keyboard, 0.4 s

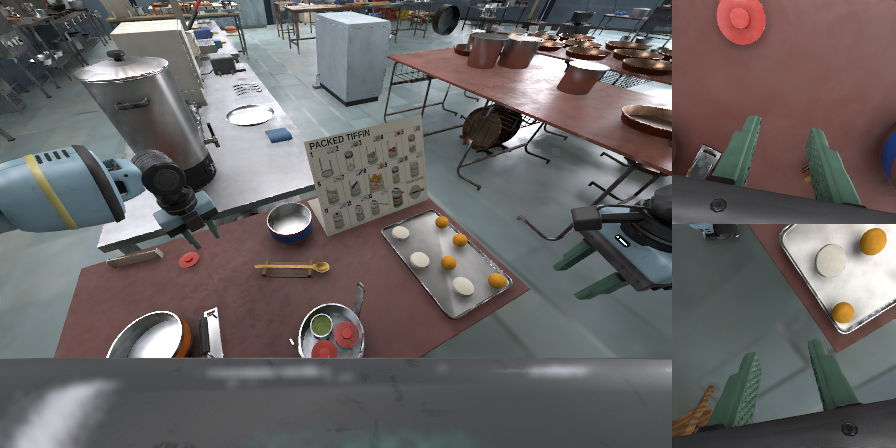R 400 342 179, 0 100 0, -4 0 100, 42. L -340 466 359, 0 100 1, 72 0 70, 40. Base. Head 0 49. Camera 588, 0 75 66, 100 0 0

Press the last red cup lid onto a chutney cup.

L> a16 f8 w1
